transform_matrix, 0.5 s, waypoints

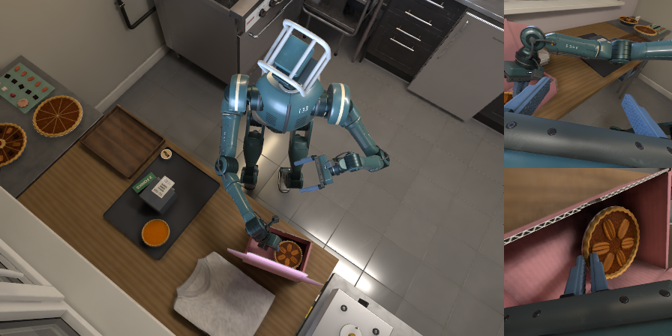R 643 7 51, 21 48 -85, 32 79 53, 8. L 389 69 268, 22 -89 -40, -98 -20 -8, 110. Base. Camera 881 -127 1492, -38 0 -92, -9 100 4
right matrix: -0.923 0.325 0.208 0.643 0.385 0.785 0.485 0.007 -0.006 0.527 -0.850 0.051; gripper: 0.008
left matrix: 0.010 -0.976 0.218 0.389 -0.409 -0.203 -0.889 0.069 0.912 -0.080 -0.402 0.268; gripper: 0.110
base: 0.000 0.000 0.000

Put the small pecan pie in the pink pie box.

right matrix: -0.923 0.325 0.208 0.643 0.386 0.785 0.485 0.007 -0.006 0.528 -0.849 0.028; gripper: 0.022
left matrix: 0.010 -0.976 0.218 0.388 -0.409 -0.203 -0.890 0.069 0.912 -0.080 -0.401 0.268
